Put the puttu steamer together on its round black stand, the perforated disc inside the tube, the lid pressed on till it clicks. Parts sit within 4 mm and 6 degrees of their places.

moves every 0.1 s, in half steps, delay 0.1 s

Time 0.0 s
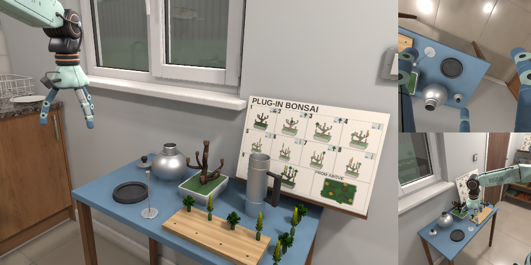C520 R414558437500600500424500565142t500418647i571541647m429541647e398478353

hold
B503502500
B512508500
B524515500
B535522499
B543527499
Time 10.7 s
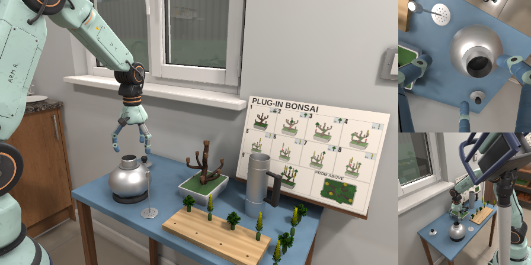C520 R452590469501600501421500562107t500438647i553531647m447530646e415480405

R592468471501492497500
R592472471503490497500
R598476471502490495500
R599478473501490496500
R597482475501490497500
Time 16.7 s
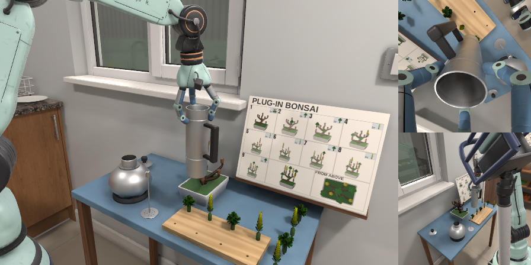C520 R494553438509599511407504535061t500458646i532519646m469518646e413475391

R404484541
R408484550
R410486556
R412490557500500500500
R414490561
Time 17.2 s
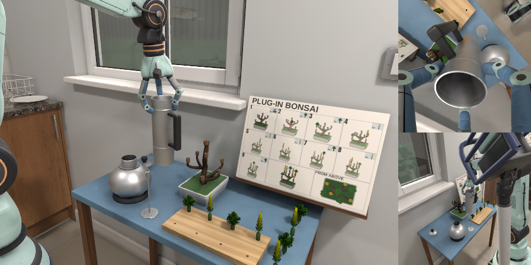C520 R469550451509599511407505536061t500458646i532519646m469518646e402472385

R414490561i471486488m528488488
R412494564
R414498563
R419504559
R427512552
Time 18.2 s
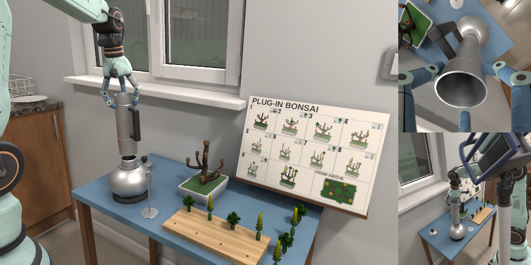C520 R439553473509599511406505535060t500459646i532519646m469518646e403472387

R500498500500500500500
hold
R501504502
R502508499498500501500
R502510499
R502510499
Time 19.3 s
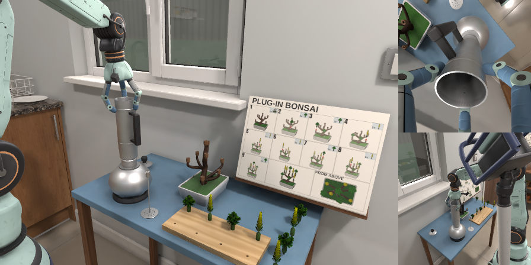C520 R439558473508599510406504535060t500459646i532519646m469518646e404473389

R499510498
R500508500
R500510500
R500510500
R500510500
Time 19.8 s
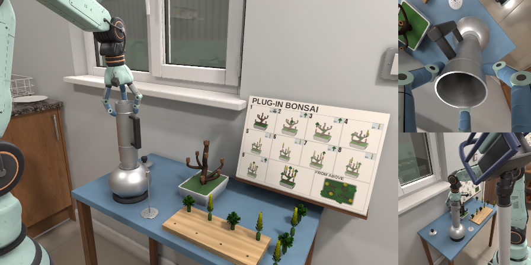C520 R439561473508599510406504535060t500459646i532520646m469518646e404473390

R500510500
R500508500
R500508500
R500510500
R500510500
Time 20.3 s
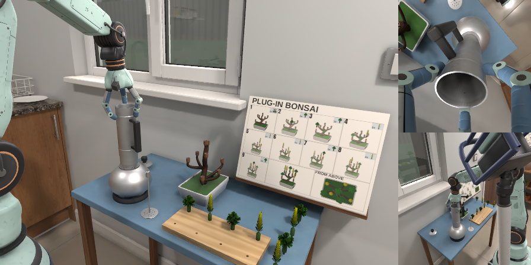C520 R439564473508599510406504535060t500459646i532520646m469518646e404473391

R499510498
R500510500t500518495m528489488
R500498500
hold
hold
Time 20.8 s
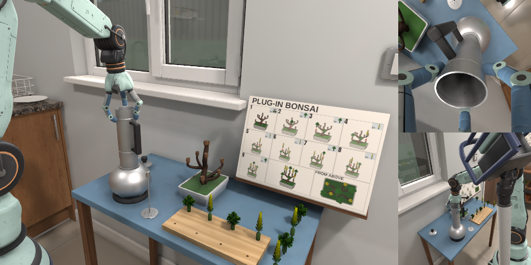C520 R439565473508599510406504535060t500459646i532520646m469519646e405473391

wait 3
R500500500t500516496i473487489m525489490
Rt500507499i487494497m512495497
R497486499t500499500i501500500m500500501
R497468497t500497500i502501500m498501500
R499448492498502501500t500496500i503502500m497502500
R507436485t500493500i508504500m490505500
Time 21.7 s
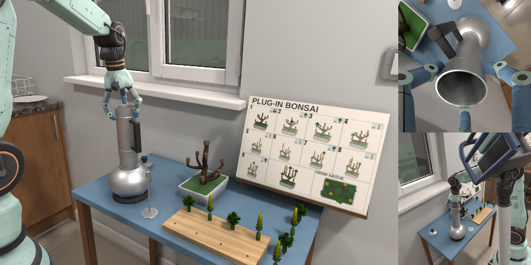C520 R439560473508599510407504535065t500456646i535521646m468519646e404473388

R528450473498504501500t500493500
R551470458497508503500t500498500i505503500
R567496450495510504500i502501500
R574518446495512504500
R568544446495512504500
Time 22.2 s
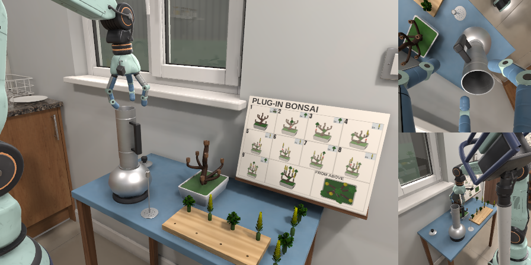C520 R451552462506600507409503541080t500451646i541524647m459524647e403472386

R558564449495512504500t500501501
R546578456495514504500
R532586459495514504500
R517592460494512502500
R504590463494510502500
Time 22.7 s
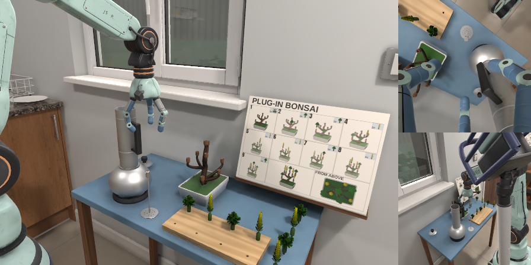C520 R463572449501600502415500552080t500452647i541524647m458524647e408474391

R495588468496510501500
R491580476498508501500
R493562486498504501500
R495542493
R497522499
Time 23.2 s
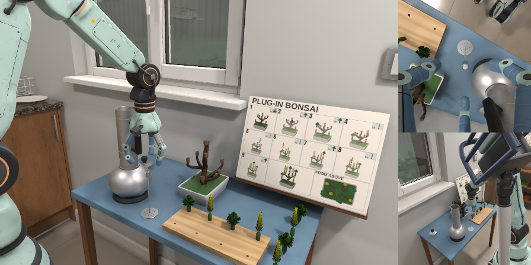C520 R462593443500600499418500558080t500452647i541524647m458524647e413476396

hold
hold
hold
R501518502t500512500i490494500m510494500
R501536504503502501500
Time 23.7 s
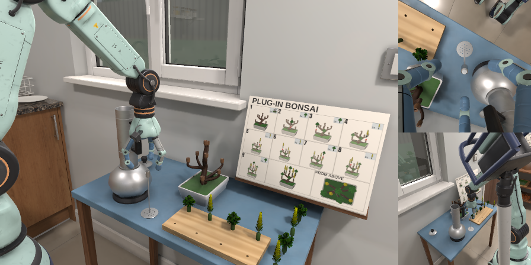C520 R462596443500600499418500558077t500454647i540523647m460523647e414477397

R501542504t500512500i490494500m510494500
R500536500t500513500i490494500m511494500
R498522501t500513500i489494500m511494500
Rt500513500i489494500m511494500
R500500500t500514500i489494500m511494500
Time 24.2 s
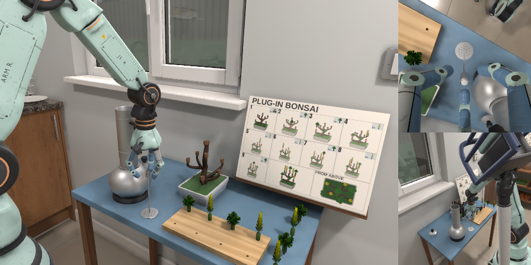C520 R462603443500600500419499558037t500476647i524514647m476514647e418479401

Rt500513500i489493500m511493500
Rt500507500i489493500m511493500
Rt500502499i495497499m505497499
Rt500509496i492495495m509495495
Rt500516493i486492491m515492491
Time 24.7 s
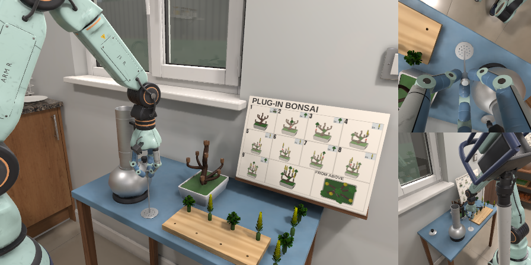C520 R462603443500600501419499558011t500487647i512507646m488507646e418479401

Rt500520490i480488486m520488486
Rt500520489i477487484m522486484
Rt500518489
Rt500517490i479487485m520487485
Rt500516491i480488487m519487487
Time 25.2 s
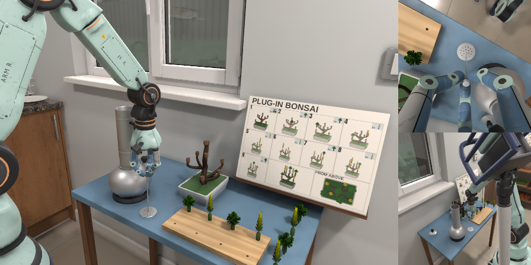C520 R462603443500600501419499558008t500491646i511507645m489507645e418479401

Ri481489488
Rm519488487
hold
Rm518488488
hold
R500496500
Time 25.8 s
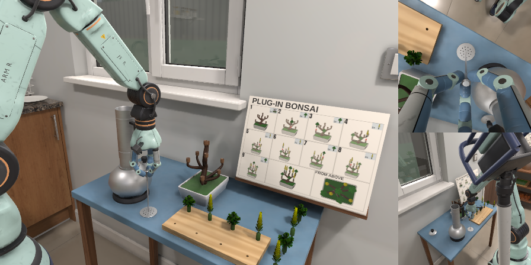C520 R462603443500600501419499558008t500491646i511507646m489507646e418479401

R500480500
R500460500
R499432496t500515492i481490488m518489488
R498408494
R495396493497500499500
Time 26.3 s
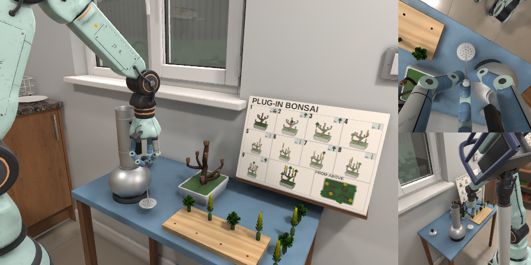C520 R462589443500600501419499558008t500491646i511507646m489507646e411475394

R493394492
R494392494
R493392498i482490489m517489489
R492390501i482491489
R490388502
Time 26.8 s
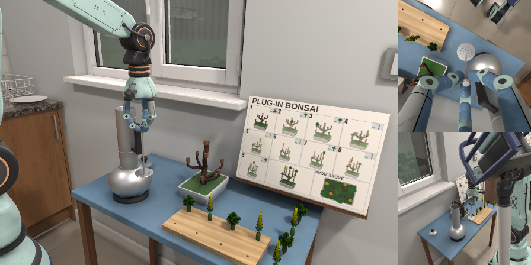C520 R460559441501600500419501558008t500491646i511507646m489507646e400472383

R489390504
R488392507498500501500
R486392514
R482396521
R473406542
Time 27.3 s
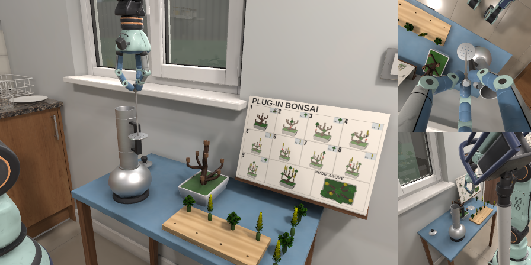C520 R455529444501600499419501558008t500491646i511508646m489508646e397471379

R465420562500500500500
R460440578
R455458588
R454478591
R458496583500500500500t500514492m517490489
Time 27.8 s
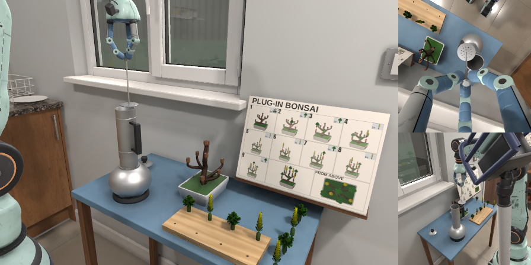C520 R444514464501600499419502558008t500491646i511508646m489508646e405473390

R470514560
R486524531
R496518512
R499506503
hold
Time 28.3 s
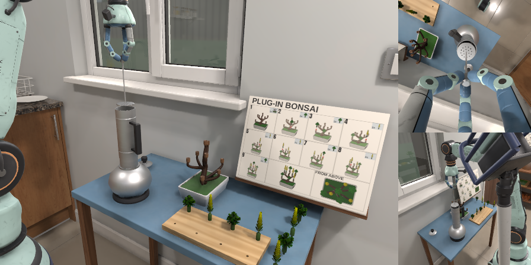C520 R440517473501600499419502558008t500491646i511508646m489508646e406475396

hold
R499510498501500502500
R499520496
R499526498i482492490
R498530501
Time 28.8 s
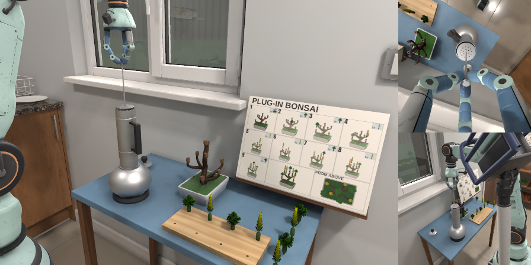C520 R440521472501600499419501558008t500491646i511508646m489508646e406474394

R498544501
R500560500
R499572498
R499580498
R498584501
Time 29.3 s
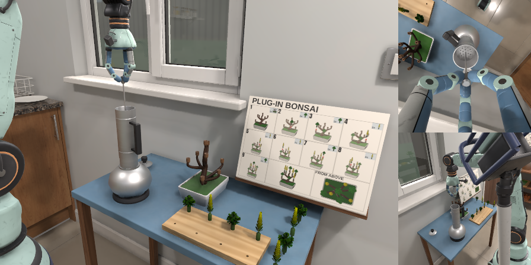C520 R440538472500600499419501558008t500491646i511508646m489508646e406474393

R498582501
R499574498
R499562498
R500548500m517491490
R500530500
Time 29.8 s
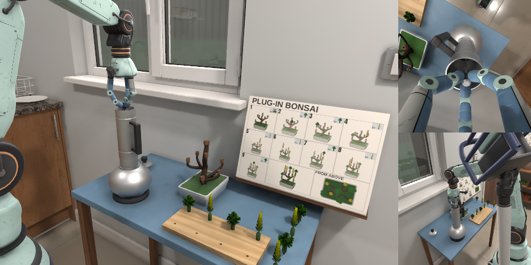C520 R440557472501600499419501558008t500491646i511508646m489508646e406475395

R500514500
hold
Ri483493490
hold
R500496500t500510495i487494493m513493493
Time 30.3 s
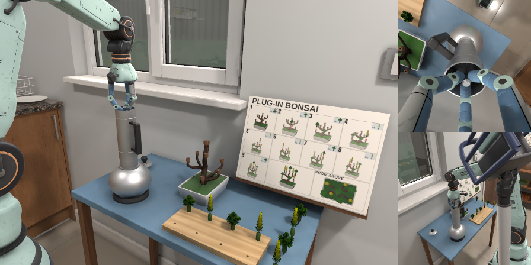C520 R440559472501600499419501558008t500491646i511508646m489508646e407475395

R500482500t500503498i495498498m505497498
R499466503t500499500i501500500m499500500
R500458517t500497500i503501500m497501500
R501464538t500495500i504502500m496502500
R502488565t500485499i515508499m485508499
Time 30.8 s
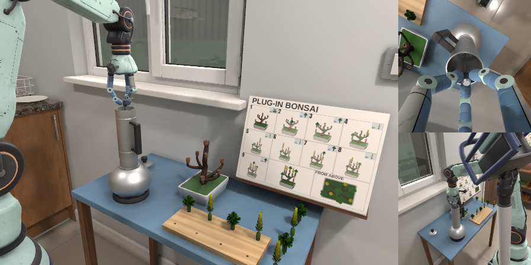C520 R440551476501600499419501558014t500488646i514509646m486509646e407475397

R503514586t500478500i522512500m477512500
R502536595t500476500i518509500m482509500
R501552591
R500568583
R500578570503500501500
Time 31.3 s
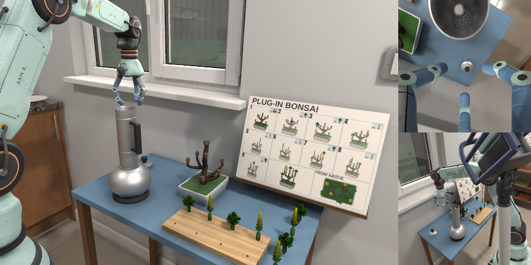C520 R440561500500600498419501558063t500461646i534520646m466520646e413486420

R500588559
R501594551
R501598549
R499598551
R499594549
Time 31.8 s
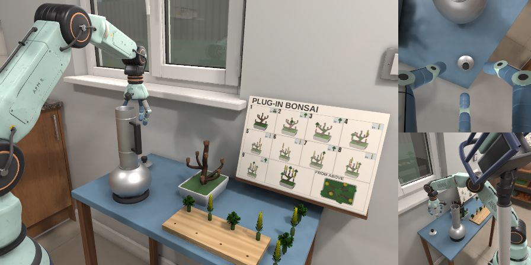C520 R441587515500600499419501559064t500460646i535520646m466520646e416500436

R500596547
R500596547
R499596545
R500596540
R500588530
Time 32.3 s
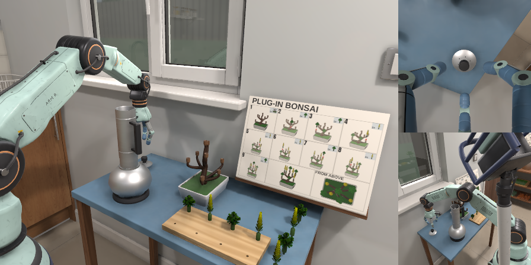C520 R441613528500600498419501558064t500460646i535520646m466520646e418519450

R500568517
R501546508503500501500
R501522502
hold
hold
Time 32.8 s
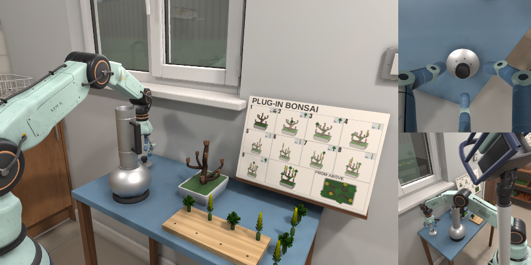C520 R441623530499600500419500558064t500460646i535520646m466520646e419526454

R502510499t500505500i495497500m505497500
R504522501501500497500t500511500i490494500m510494500
R504534501t500511500m510494500
R503540501t500511500i490494500m510494500
R501534502t500511500i490494500m510494500
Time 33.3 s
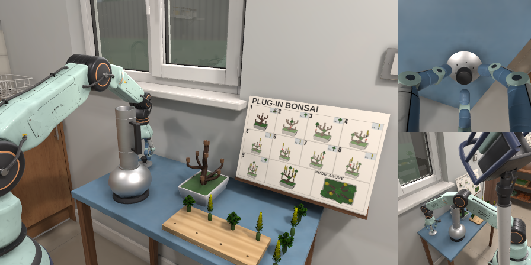C520 R442630530500600500419500558041t500472646i525514646m476514646e419530455

R500524500t500511500i490494500m510494500
Rt500502500i497498499m503498499
R500502500t500509496i488493494m512493494
Rt500516492i479488488m521488487
Rt500521489i474486483m526485483
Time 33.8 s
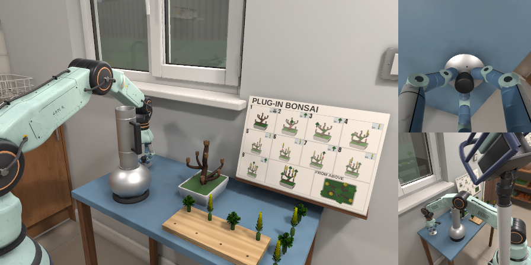C520 R442633530500600500419500559021t500481645i516509645m484509645e420532456

hold
Ri476487485
R500500500
hold
hold
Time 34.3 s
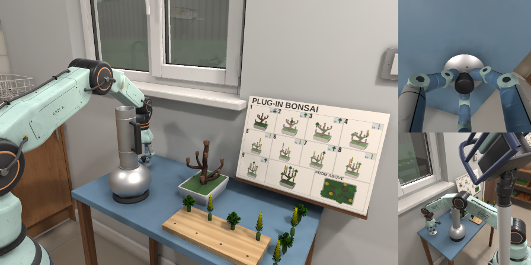C520 R442633530500600500419500559019t500482645i515508645m484509645e420532456

R500482500
R499462498
R498438490
R500418481
R501406472
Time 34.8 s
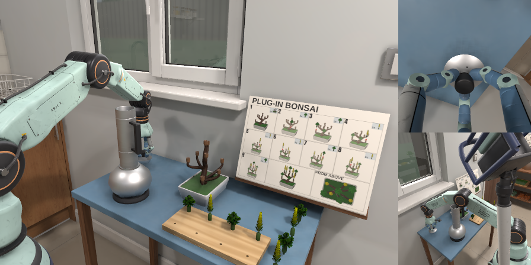C520 R441620528501600501419500558019t500482645i515508645m484509645e419522452

R500404466
R499402462
R500402460
R500402460
R500402460
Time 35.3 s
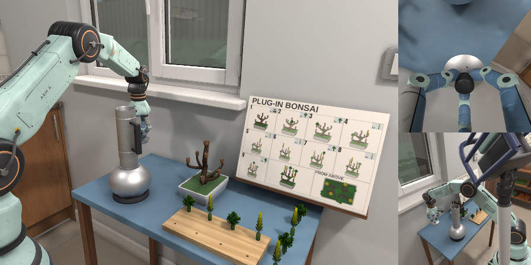C520 R441594518501600501419500559019t500482645i515509645m484509645e417503439

R500404460
R500404458
R498406458
R500406460
R501406461
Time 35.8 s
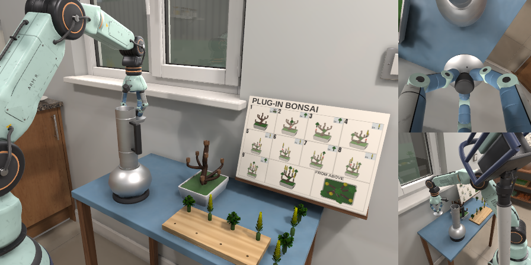C520 R441568507500600501419500558019t500482645i515509645m484509645e414490425

R500404458
R499412445
R499422432
R499440420
R497456410499500503500
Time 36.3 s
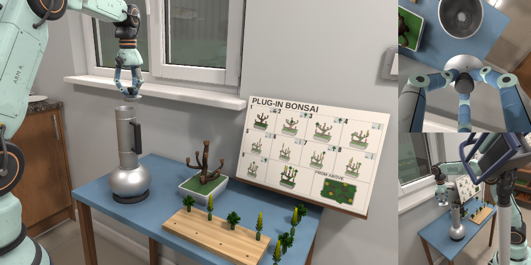C520 R440546490501600501419500558019t500482645i515509645m484509645e410480408

R497478410
R499498420
R498516448
R499524473
R501518491
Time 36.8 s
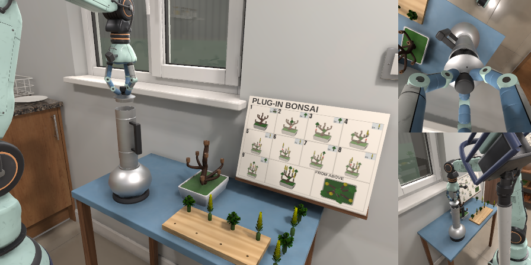C520 R439546472499600501419499558019t500482645i515509645m484509645e405474393

hold
hold
hold
R498502501
R499506503
R501510502
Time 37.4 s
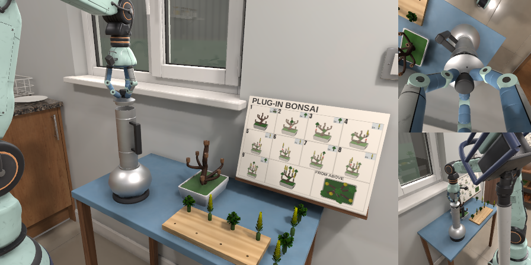C520 R439547472499600500419499558019t500482645i515509645m484509645e406474393

R501510502501500497500
R500510500
R498510501
R500510500
R500510500
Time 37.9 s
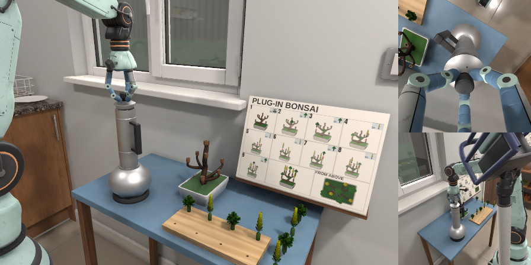C520 R440550473501600501419500558019t500482645i515509645m484509645e406474393

R500510500
R500510500
R500510500
R500510500t500518491m525487484
R500510500
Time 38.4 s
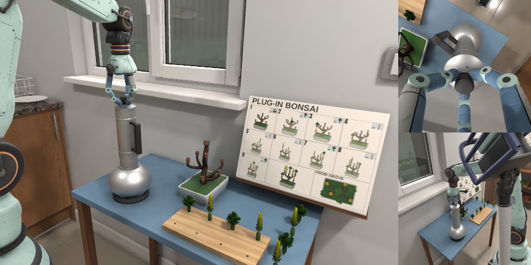C520 R440553473500600501419500558019t500482645i515509645m484509645e406474394

R500510500
R500514500
R500518500
R500520500
R501500502500500500500
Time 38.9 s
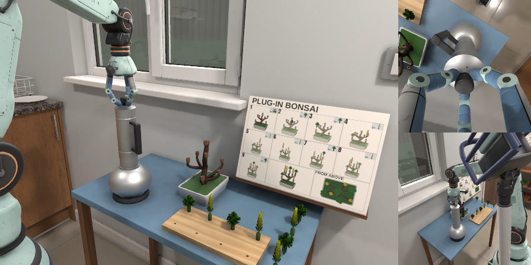C520 R440553473501600502419500558019t500482645i515508644m484509645e406474394

R501500502498500501500
hold
hold
hold
hold
R499498498
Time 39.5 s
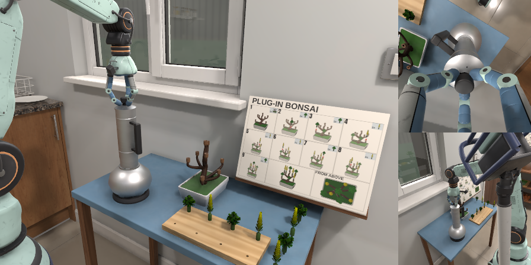C520 R440553473500600501419500558019t500482645i515509645m485509645e406474394

R499494498
hold
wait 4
R500500500t500510495i487493493m513492493
R500498500t500501500i499500500m501500500
R500484500t500498500i502501500m498501500
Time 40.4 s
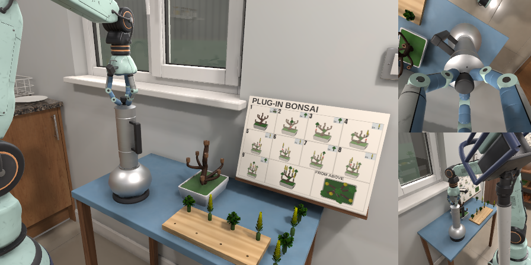C520 R440553473500600501419500558020t500482645i515509645m484509645e406474394

R500464500t500496500i503502500m497502500
R500436500t500489500i509505500m491505500
R499416498t500481500i517510500m484510500
R495408491t500485501i514508501m486508501
R491410482m491505501
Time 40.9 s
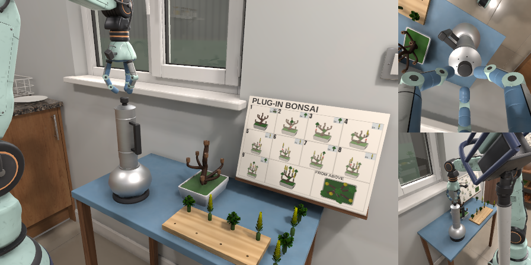C520 R439538472500600501419500558049t500466646i528516646m473516646e405473391

R483426464
R475448449
R474488446
R479522454
R489534474
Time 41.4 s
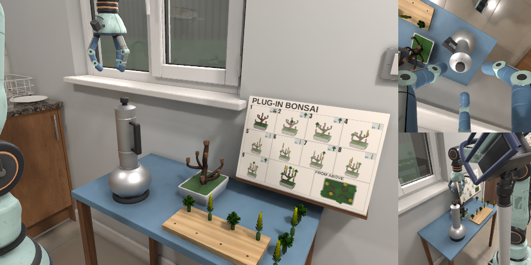C520 R434525461501600501419500558060t500462647i533519646m467519647e400471379

R498532494
R501520504
hold
hold
hold
